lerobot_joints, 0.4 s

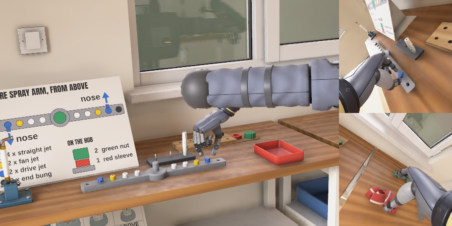R joints 87 40 -62 108 -118 98 -122, 559 -155 1052, 0 0 -100, 100 0 0, 96, tips 15 -12 123, 21 106 124, 4 106 125, -13 107 122, -28 104 102. L joints 85 64 -96 103 54 -101 122, 508 436 849, 0 0 -100, -12 -99 0, 10, tips 15 -29 124, 15 -65 126, 6 -43 74, -10 -40 66, -22 -39 59. Torso joints 615. Base. Camera -806 761 1314, 96 -16 -24, -18 -98 -6
{"right_j1.pos": 87.2, "right_j2.pos": 39.9, "right_j3.pos": -62.2, "right_j4.pos": 107.8, "right_j5.pos": -118.2, "right_j6.pos": 98.4, "right_j7.pos": -121.7, "right_grip.pos": 100, "right_thumb_x.pos": 14.9, "right_thumb_y.pos": -12.0, "right_thumb_z.pos": 123.1, "right_index_x.pos": 21.1, "right_index_y.pos": 105.6, "right_index_z.pos": 124.2, "right_middle_x.pos": 4.0, "right_middle_y.pos": 106.3, "right_middle_z.pos": 125.3, "right_ring_x.pos": -12.5, "right_ring_y.pos": 106.7, "right_ring_z.pos": 121.6, "right_little_x.pos": -28.1, "right_little_y.pos": 104.4, "right_little_z.pos": 102.2, "left_j1.pos": 85.2, "left_j2.pos": 63.7, "left_j3.pos": -96.5, "left_j4.pos": 102.7, "left_j5.pos": 54.3, "left_j6.pos": -100.6, "left_j7.pos": 122.3, "left_grip.pos": 11, "left_thumb_x.pos": 15.1, "left_thumb_y.pos": -28.8, "left_thumb_z.pos": 123.9, "left_index_x.pos": 15.4, "left_index_y.pos": -64.7, "left_index_z.pos": 125.5, "left_middle_x.pos": 6.5, "left_middle_y.pos": -43.4, "left_middle_z.pos": 74.1, "left_ring_x.pos": -9.6, "left_ring_y.pos": -39.7, "left_ring_z.pos": 65.9, "left_little_x.pos": -21.7, "left_little_y.pos": -38.8, "left_little_z.pos": 59.3, "t1.pos": 614.9, "forward.pos": 0.0, "left.pos": 0.0, "turn_left.pos": 0.0}

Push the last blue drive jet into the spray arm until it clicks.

{"right_j1.pos": 87.2, "right_j2.pos": 39.9, "right_j3.pos": -62.2, "right_j4.pos": 107.8, "right_j5.pos": -118.2, "right_j6.pos": 98.4, "right_j7.pos": -121.7, "right_grip.pos": 100, "right_thumb_x.pos": 14.9, "right_thumb_y.pos": -12.0, "right_thumb_z.pos": 123.1, "right_index_x.pos": 21.1, "right_index_y.pos": 105.6, "right_index_z.pos": 124.3, "right_middle_x.pos": 3.9, "right_middle_y.pos": 106.3, "right_middle_z.pos": 125.3, "right_ring_x.pos": -12.6, "right_ring_y.pos": 106.7, "right_ring_z.pos": 121.6, "right_little_x.pos": -28.2, "right_little_y.pos": 104.3, "right_little_z.pos": 102.2, "left_j1.pos": 84.1, "left_j2.pos": 63.6, "left_j3.pos": -96.7, "left_j4.pos": 102.2, "left_j5.pos": 53.7, "left_j6.pos": -99.5, "left_j7.pos": 122.7, "left_grip.pos": 11, "left_thumb_x.pos": 15.4, "left_thumb_y.pos": -29.3, "left_thumb_z.pos": 123.9, "left_index_x.pos": 14.9, "left_index_y.pos": -64.5, "left_index_z.pos": 125.6, "left_middle_x.pos": 6.4, "left_middle_y.pos": -43.2, "left_middle_z.pos": 74.0, "left_ring_x.pos": -9.6, "left_ring_y.pos": -39.7, "left_ring_z.pos": 65.9, "left_little_x.pos": -21.5, "left_little_y.pos": -38.9, "left_little_z.pos": 59.4, "t1.pos": 614.9, "forward.pos": 0.0, "left.pos": 0.0, "turn_left.pos": 0.0}
